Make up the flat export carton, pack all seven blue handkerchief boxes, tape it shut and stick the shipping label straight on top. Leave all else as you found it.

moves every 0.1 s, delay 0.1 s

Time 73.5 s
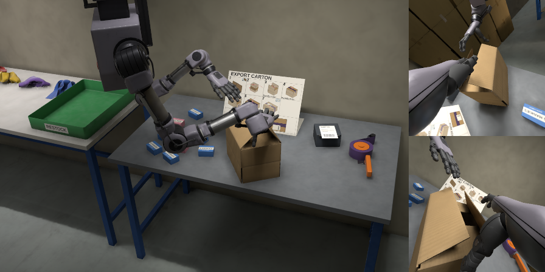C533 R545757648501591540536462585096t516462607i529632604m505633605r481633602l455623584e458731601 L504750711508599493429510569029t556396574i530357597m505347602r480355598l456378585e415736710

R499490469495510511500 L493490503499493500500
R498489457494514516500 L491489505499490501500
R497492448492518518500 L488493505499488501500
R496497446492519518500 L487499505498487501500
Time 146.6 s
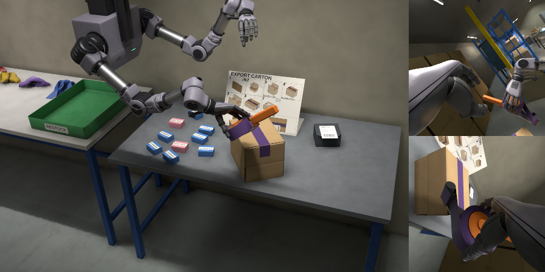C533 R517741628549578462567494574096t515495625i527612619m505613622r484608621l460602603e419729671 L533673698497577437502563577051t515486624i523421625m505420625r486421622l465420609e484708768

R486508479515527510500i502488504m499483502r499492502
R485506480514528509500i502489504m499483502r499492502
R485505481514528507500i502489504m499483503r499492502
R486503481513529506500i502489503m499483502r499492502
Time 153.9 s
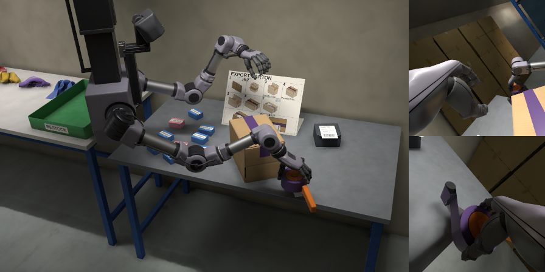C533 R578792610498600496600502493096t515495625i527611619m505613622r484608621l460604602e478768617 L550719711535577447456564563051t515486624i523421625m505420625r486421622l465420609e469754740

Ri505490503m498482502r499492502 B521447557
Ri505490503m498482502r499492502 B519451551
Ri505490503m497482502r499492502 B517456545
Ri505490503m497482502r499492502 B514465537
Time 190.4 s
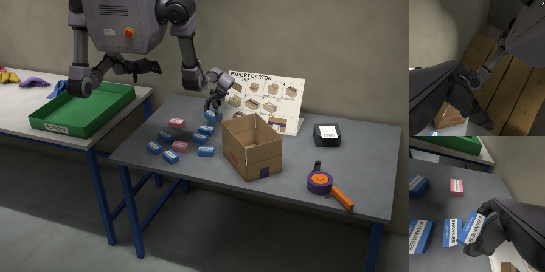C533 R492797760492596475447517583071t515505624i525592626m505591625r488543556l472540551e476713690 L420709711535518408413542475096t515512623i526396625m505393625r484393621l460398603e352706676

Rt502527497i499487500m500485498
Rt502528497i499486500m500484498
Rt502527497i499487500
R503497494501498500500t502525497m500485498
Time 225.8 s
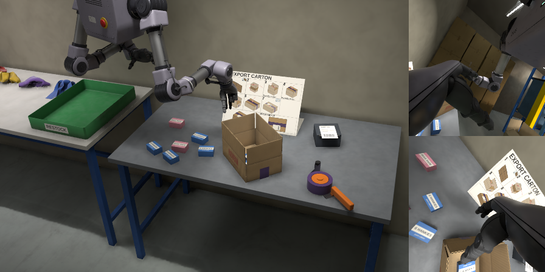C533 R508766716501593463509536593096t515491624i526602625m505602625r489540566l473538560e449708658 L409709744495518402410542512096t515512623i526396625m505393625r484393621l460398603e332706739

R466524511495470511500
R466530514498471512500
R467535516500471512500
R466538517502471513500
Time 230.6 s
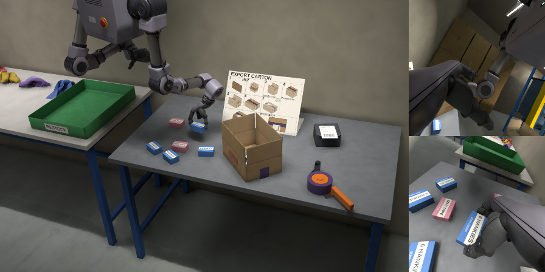C533 R475796732501595469419518555072t515503624i524590625m505590625r488543556l472540551e439714693 L409709744496518402410542512096t515512623i526396625m505393625r484393621l460398603e332706739

R533475486493522491500
R539469484493527489500
R542466484494529488500
R542465485495531489500
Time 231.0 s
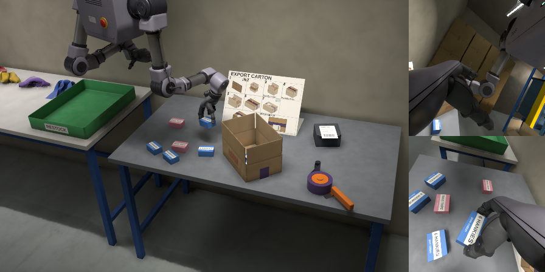C533 R489785726502592461443533575072t515503624i524590625m505590625r488543556l472540551e442714684 L409709744496518402410542512096t515512623i526396625m505393625r484393621l460398603e332706739

R542464487497531489500
R542464489499531489500
R540464491501531490500
R539465494503531491500
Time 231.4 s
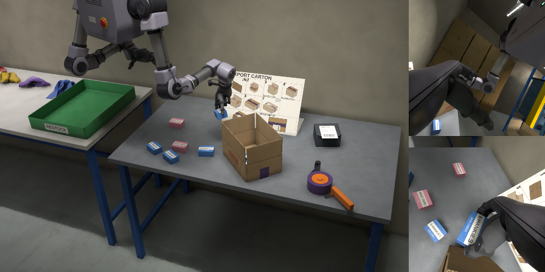C533 R506771722498591458486541590072t515503624i524590625m505590625r488543556l472540551e450712671 L409709744496518402410542512096t515512623i526396625m505393625r484393621l460398603e332706739

R538467495505531491500
R535471491506532492500
R531475483507532493500
R527481471508532495500
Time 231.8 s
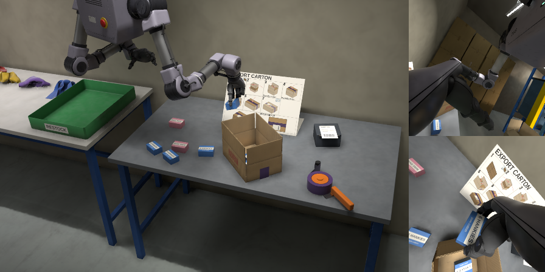C533 R521758719492594467531534589072t515504624i524590625m505591625r488543556l472540551e461705659 L409709744496518402410542512096t515512623i526396625m505393625r484393621l460398603e332706739

R523488459509532497500
R519496455510532499500
R517503456511531501500
R514511462513530503500
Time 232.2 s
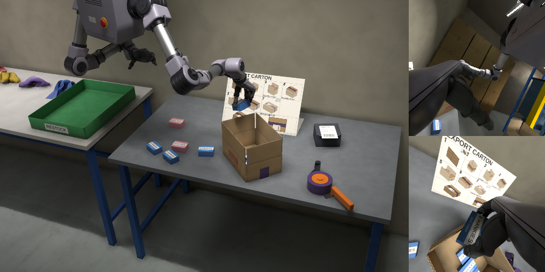C533 R530754704484597485569522569072t515503624i524590625m505591625r488543556l472540551e471686634 L409709744496518402410542512096t515512623i526396625m505393625r484393621l460398603e332706739

R512516469515528505500
R508523479514523505500
R505531487511516504500
R502540495506509502500
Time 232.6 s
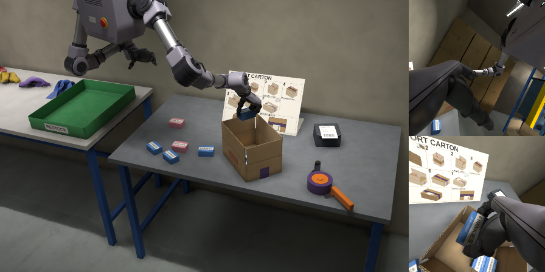C533 R535761694476596510588517545072t515503624i524590625m505591625r488543556l472540551e474672625 L409710744496518402410542512096t515512623i526396625m505393625r484393621l460398603e332706739

R501548499503504501500
R500551500
R500551500
R500552500
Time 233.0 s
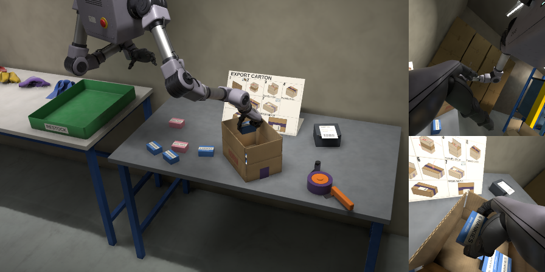C533 R535781693475595516590517540072t515503624i524590625m505591625r488543556l472540551e465689635 L409709744495518402410542512096t515512623i526396625m505393625r484393621l460398603e332706739

R500552501
R500550501
R500545500
R500537500
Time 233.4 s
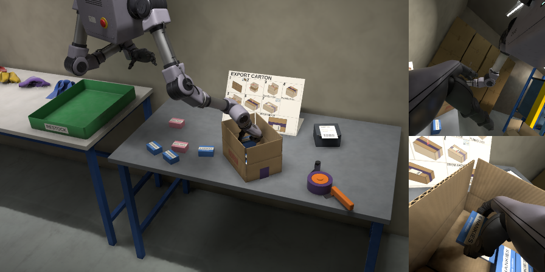C533 R535802694475595516590517541072t515503624i524590625m505591625r488543556l472540551e464701652 L409709744495518402410542512096t515512623i526396625m505393625r484393621l460398603e332706739

R500527500
R500517500t500507501i500496501m500497500
R500509499t501500500i500499500m500499500
R500504499t500499500i500501500m500501500
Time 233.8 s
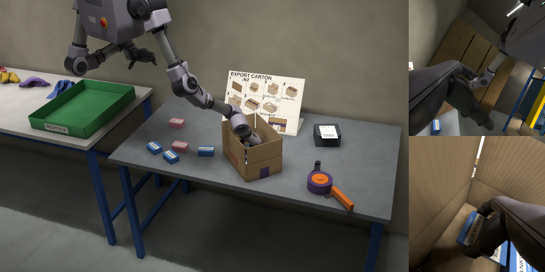C533 R535812694475595516590517540073t515502624i525591625m505591625r488543556l472540551e468705665 L409709744496518402410542512096t515512623i526396625m505393625r484393621l460398603e332706739

hold
R501497500i500501500m500501500
R501492500t500499500i500501500m500501500
R500482499t500496500i500505500m500505500
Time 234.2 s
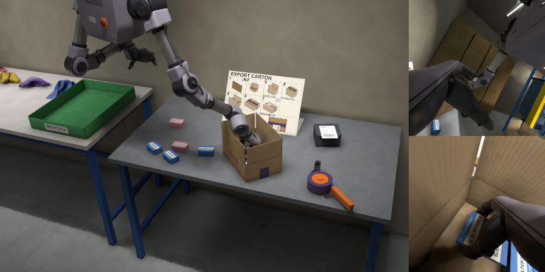C533 R535812694475596516590517540076t515501624i525592625m505592625r488543556l472540551e468705665 L409709744496518402410542512096t515512623i526396625m505393625r484393621l460398603e332706739

R500471499t500493500i501506500m500507500r500498505l500499504
R500460499t500498500i500501500m500503500r500499505
R501450500t500498500i500502500m500503500r500499505l500499505
R500445500t500496500i500505500m500505500r500499505l500499504
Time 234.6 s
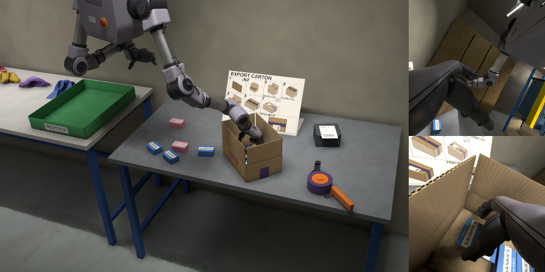C533 R535799693475596515590517540086t515496624i525596625m505598625r488541560l473539554e464702654 L409709744496518402410542512096t515512623i526396625m505393625r484393621l460398603e332706739

R500442499r500499505l500499504
R500442500m500503500l500499503
R500441500r500500502
R500450500
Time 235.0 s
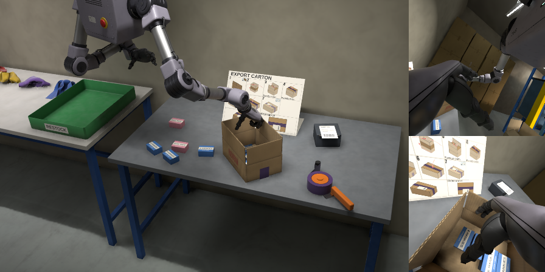C533 R535775693476596515590516540096t515491624i526602625m505603625r489540565l473538559e465690635 L409709744496518402410542512096t515512623i526396625m505393625r484393621l460398603e332706739

R500463500
R499477501
R499490501
hold
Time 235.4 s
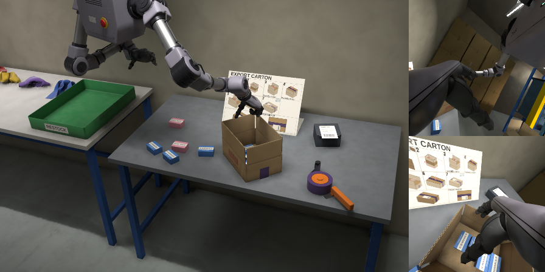C533 R535761693475596515590517540096t515491624i526602625m505603625r489540566l473537559e473673625 L409710744496518402410542512096t515512623i526396625m505393625r484393621l460398603e332706739

hold
hold
R496495497499502500500
R489491494497506499500
R476489490495511498500
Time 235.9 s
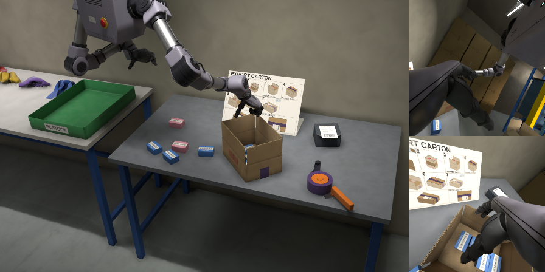C533 R534761693475596516590517539096t515491624i526602625m505603625r489540566l473537559e474671624 L409709744496518402410542512096t515512623i526396625m505393625r484393621l460398603e332706739

R464491490494516498500
R453495494492518498500
R448500499491518498500
R445506507492516499500
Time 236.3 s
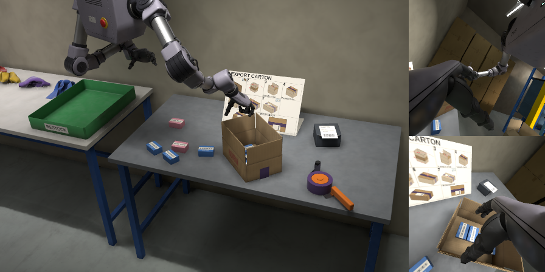C533 R522757689481598511597516519096t515491624i526602625m505603625r489540566l473537559e467667618 L409709744496518402410542512096t515512623i526396625m505393625r484393621l460398603e332706739

R446510514492514501500
R450515520493512502500
R453521523493510502500
R462531520495507501500
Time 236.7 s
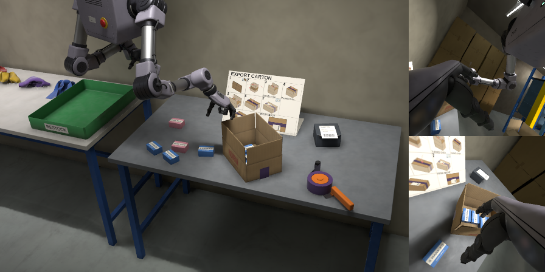C533 R500760693484599504599517497096t515491624i526602625m505603625r489540566l473537559e430690632 L409709744495518402410542512096t515512623i526396625m505393625r484393621l460398603e333706739

R472539517496505501500
R482547511
R483562507498502504500
R501500502500500500500t500501500i500498501m500499500
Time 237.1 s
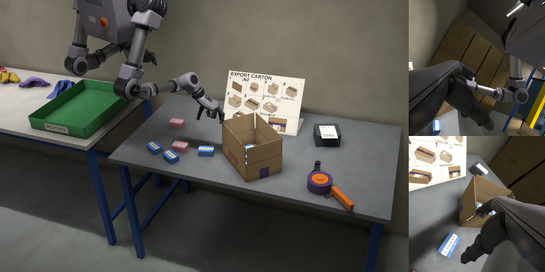C533 R490769699489599500599511488096t515491624i526604625m505602625r489540566l473537559e408699653 L409710744495518402410542512096t515512623i526396625m505393625r484393621l460398603e332705739

R501499502i500496501
hold
Ri500499500
hold
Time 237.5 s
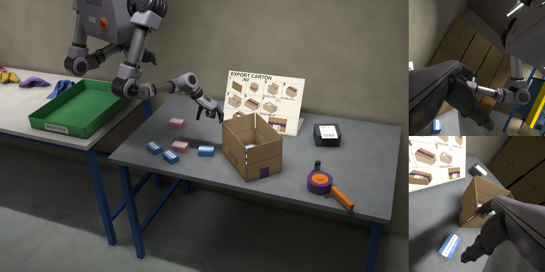C533 R490769700490599500599510488093t515492624i525600626m505601625r489540566l473537559e408699653 L409710744496518402410542512096t515512623i526396625m505393625r484393621l460398603e332706739

R499500500i500502500
R494500501500500502500t500499500m500501500
R488499502500501503500
R481498504499501504500
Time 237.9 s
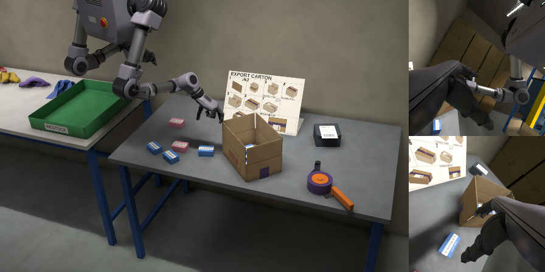C533 R489769700488599500599512488094t515492624i526602626m505601625r489540566l473537559e408699653 L409709744496518402410542512096t515512623i526396625m505393625r484393621l460398603e332706739

R477499505499501505500
R481509504499501504500
R488521502499501503500
R496533501
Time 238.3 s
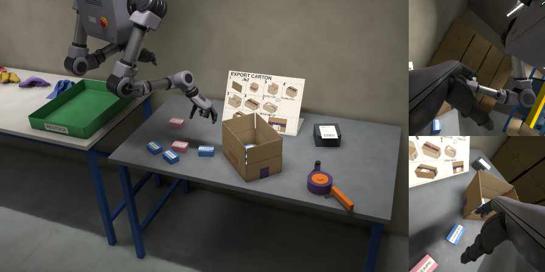C533 R481769701482598499598518487095t515491624i526602626m505602625r489540566l473537559e401698659 L409709744495518402410542512096t515512623i526396625m505393625r484393621l460398603e332705739

R500541500
R502544499
R503544499
R502539500
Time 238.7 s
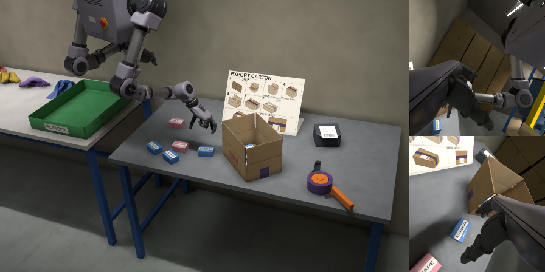C533 R480785701481598499597519486095t515492624i526602626m505602625r489540566l473537559e405701661 L409709744496518402410542512096t515512623i526396625m505393625r484393621l460398603e332705739

R501530500
R501517500
hold
hold
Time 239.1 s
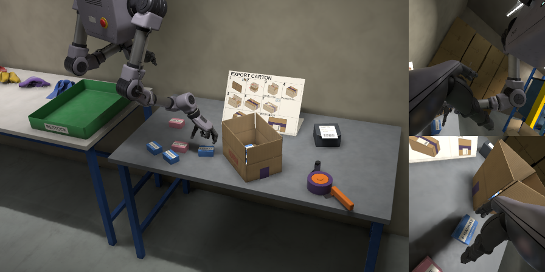C533 R481798701481598499597519486095t515492624i526602626m505602625r489540566l473537559e410704663 L409709744496518402410542512096t515512623i526396625m505393625r484393621l460398603e332705739

hold
hold
hold
R502511500
R503523499
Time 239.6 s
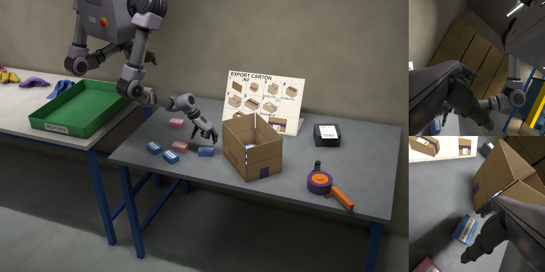C533 R481798701481598499597519486095t515492624i526602626m505602625r489540566l473537559e410704663 L409709744496518402410542512096t515512623i526396625m505393625r484393621l460398603e332705739

R504533500
R503535500t500503501m500498500
R502529500500499500500t500507500i500497500m500495500
R501517499t500510500i499493500m500491500
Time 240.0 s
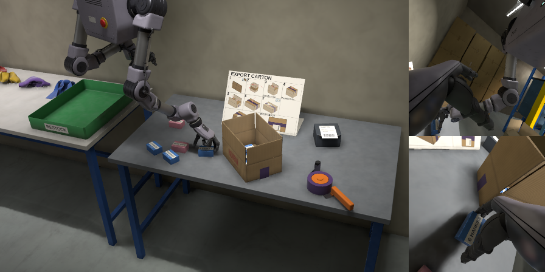C533 R482811701481598499597519486093t515493624i526602626m505601625r489540566l473537559e416708667 L409709744496518402410542512096t515512623i526396625m505393625r484393621l460398603e332705739

R500507499t500511500i499491500m500490500
R500502500t500503500i499491499m500495500
Rt500501500i500497500m500495500
Rt500509500i500500501m500497500
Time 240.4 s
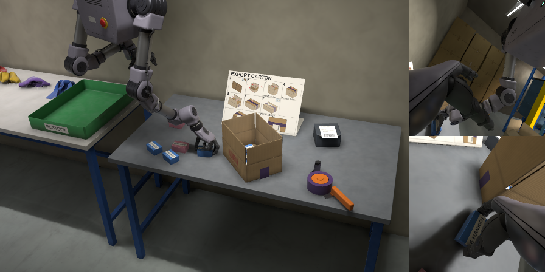C533 R482814701481598499597519487076t515501624i525592625m505592625r489540566l473537559e418709669 L409709744496518402410542512096t515512623i526396625m505393625r484393621l460398603e332705739

Rt501527499i500494501m500490499r500500497l500500498
Rt502540495i499484501m500483498
Rt503540493i499481500m500480497r500500497l500500497
R500499500t503539493i499479500m500478497r500500497
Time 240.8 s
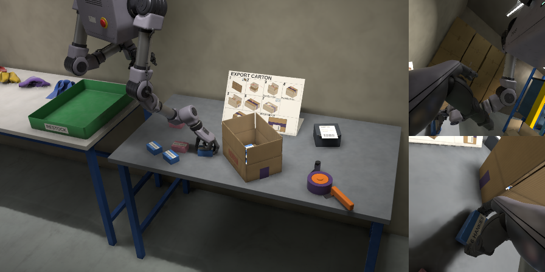C533 R482814701481598499597519487070t514507625i525593626m505592625r489540563l473538557e418709669 L409709744496518402410542512096t515512623i526396625m505393625r484393621l460398603e332705739

R500495500t503537493l500500498
R500486500t503533495i499481500m500479497r500500497l500500498
R499469500t503530496i499484500m500482498r500501497l500500498
R498454500t502525497i499487500m500485498l500501498
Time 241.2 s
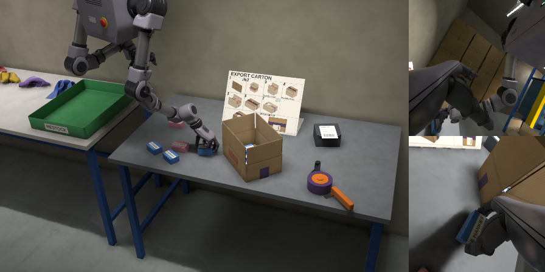C533 R482810701481598499597519487070t515507625i525592626m505592625r489540560l473538555e417708668 L409709744496518402410542512096t515512623i526396625m505393625r484393621l460398603e332706739

R498446500t502521498i499488500m500486499r500501497l500501498
R499442500t502520499i499489501l500501498
R499443500t502519499i499490501m500487499r500501498
R500441501t502518499i499491500m500489499l500501499
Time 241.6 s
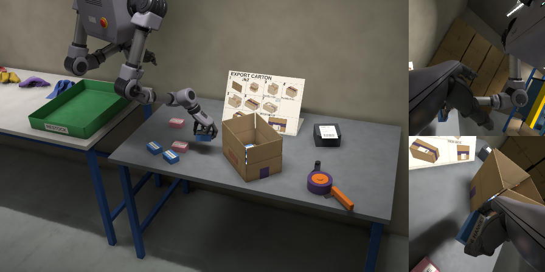C533 R482788701481598499597519487071t515506624i525592626m505592625r488542557l473539552e408703661 L409709744496518402410542512096t515512623i526396625m505393625r484393621l460398603e332706739

R500442500t502523498i499489500m500487498r500501499
R500443500t502528497i499487500m500485498l500501499
R500454500t502527497l500501499
R500466501t502525498i499488501m500486499
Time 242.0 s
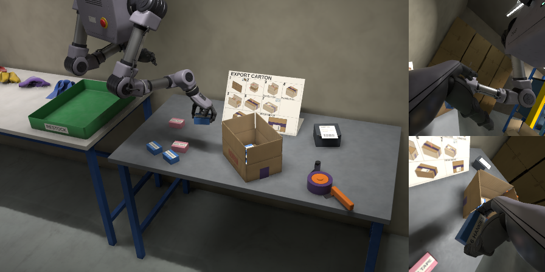C533 R481764701481598499597518487071t515506624i525592626m505591625r488543555l472540551e401698658 L409709744496518402410542512096t515512623i526396625m505393625r484393621l460398603e332706739

R500483500t501524498i499489501
Rt501522499m500487499
R500499500
Rt501523498
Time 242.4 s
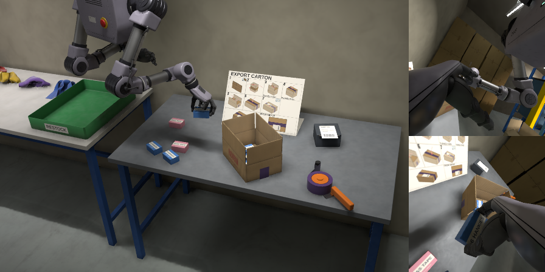C533 R481758701481598499597519487071t515506624i525592626m505592625r488543555l472540551e400697659 L409709744496518402410542512096t515512623i526396625m505393625r484393621l460398603e332706739

R502499501t502526497i499488500m500486498
R509498505501497499500t502528497i499486500m500484498
R518496510503493499500
R532493518505487498500t502527497i499487500m500485498
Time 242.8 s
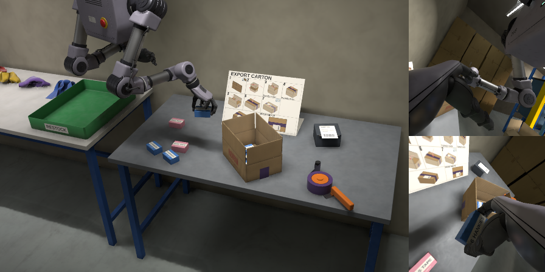C533 R485757704482598500598518491071t515506624i525592626m505592625r488543555l472540551e403699658 L409709744496518402410542512096t515512623i526396625m505393625r484393621l460398603e332705739

R544490524506483496500t502525498i499488501
R551488527506482494500t502524498m500486499
R552488527505482493500t502522499i499489501m500487499
R553488526505482493500t502523498
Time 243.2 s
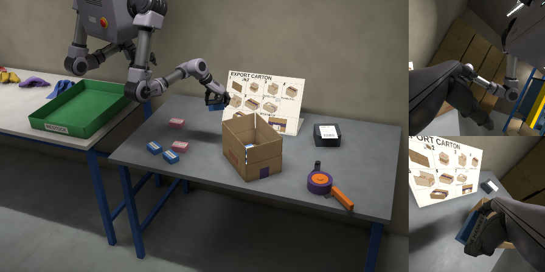C533 R501754713487599503598513513071t515506624i525592626m505592625r488543555l472540551e419703654 L409709744496518402410542512096t515512623i526396625m505393625r484393621l460398603e332705739

R553488524505483492500t502525497i499488500m500486498
R553489518504485492500t502527497i499487500m500485498
R550491509503486493500
R540496489500490496500t501526497
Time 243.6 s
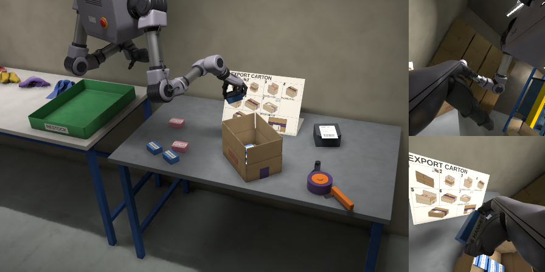C533 R523749722496600507593502537071t515506624i525592626m505592625r488543555l472540551e443705651 L409709744496518402410542512096t515512623i526396625m505393625r484393621l460398603e332705739

R529500468498495498500t501524498i499488500m500486498
R518505452496499501500t501522499i499489501m500487499
R512508444495501503500t502520499i499490501m500488499
R510509441495502504500t502519499i500491501
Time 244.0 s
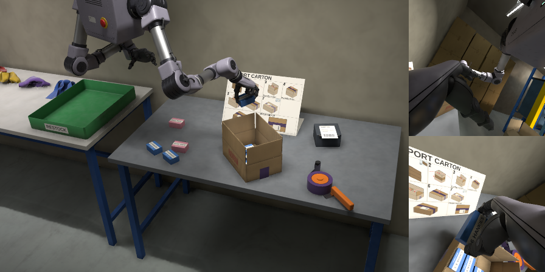C533 R535750709496600503590502543071t515506624i525592626m505592625r488543555l472540551e462691636 L409709744496518402410542512096t515512623i526396625m505393625r484393621l460398603e332705739

R510509442495503505500t502521499i499490501
R512509443495503505500t502525498i499488501m500486499
R514511445495502505500t501527497i499487500m500485498
R515517447495502505500t502529497i499486500m500484498
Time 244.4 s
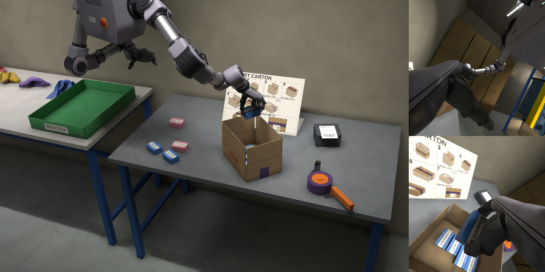C533 R540754682489599495591512539071t515506624i525592626m505591625r488543555l472540551e482656621 L409709744496518402410542512096t515512623i526396625m505393625r484393621l460398603e332705739

R516523453495502504500t502530497
R512534467497502503500t502529497
R507543481498501502500t502527497i499487500m500485498
R501550495
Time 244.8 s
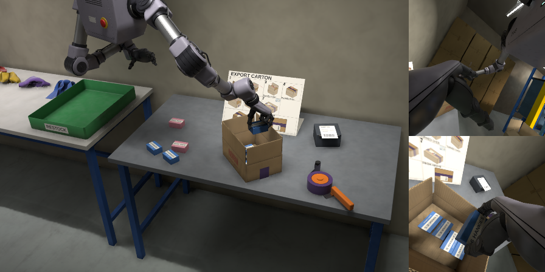C533 R546765667484598491592518536071t515506624i525592626m505591625r488543555l472540551e479661622 L409710744496518402410542512096t515512623i526396625m505393625r484393621l460398603e332705739

R499553500t502525497i499488500m500486498
R499555502t502524498i499489501
R499553502t502522499m500487499
R499550502t502520499i500490501m500488499
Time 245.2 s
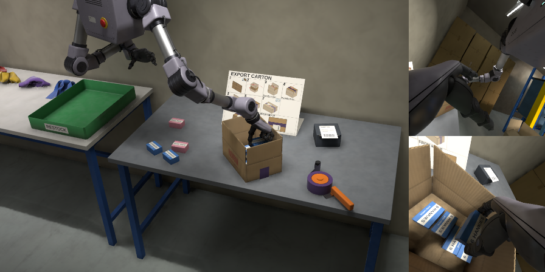C533 R545789666484598491591519536071t515506624i525592626m505592625r488543555l472540551e468691639 L409709744495518402410542512096t515512623i526396625m505393625r484393621l460398603e332705739

R499544502t501519499i500491500
R499533502t501522498i500490500
R499522502t501518499i500492500m500490499
R499512501t500506500i500497501m500497500
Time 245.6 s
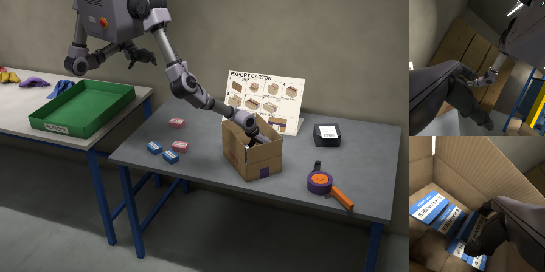C533 R545802667484598491592518536071t515506624i525592626m505592625r488543555l472540551e468699651 L409709744496518402410542512096t515512623i526396625m505393625r484393621l460398603e332705739

R500505500t500499500i500500501m500501500
R500502500i500501500
R499500500t500500501i500501500m500501500
R500493501i500501500m500501500
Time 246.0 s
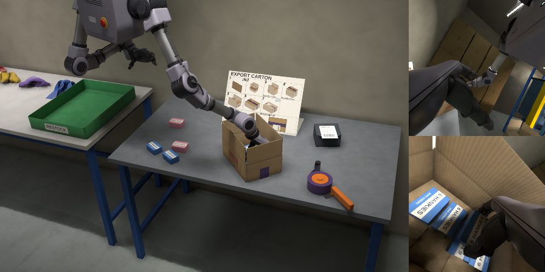C533 R545804667484598490592518536076t515502624i525594626m505593625r488543555l472540551e469701654 L409710744496518402410542512096t515512623i526396625m505393625r484393621l460398603e332705739

R500484500t500499500i500503500m500503500
R501470499t500493499i500505500m500506500r500499503l500499502
R501459498t500494500m500503500r500499505l500499504
R502450499t500493500i501506499m500505500r500499505l500499504
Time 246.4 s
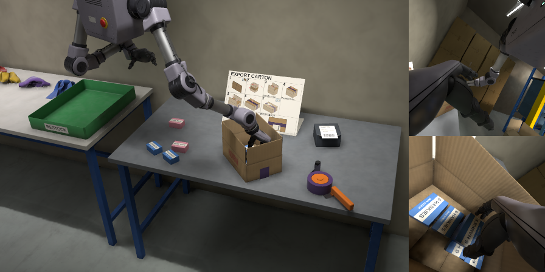C533 R545793667485598490592518536086t515498624i525599626m505598625r488542558l472539553e467695643 L409709744496518402410542512096t515512623i526396625m505393625r484393621l460398603e332706739

R501443500t500494500i501506499m500505500r500499506l500499505
R501441500m500504500r500499505l500499504
R501444499i500501500r500499504l500499504
R501455500
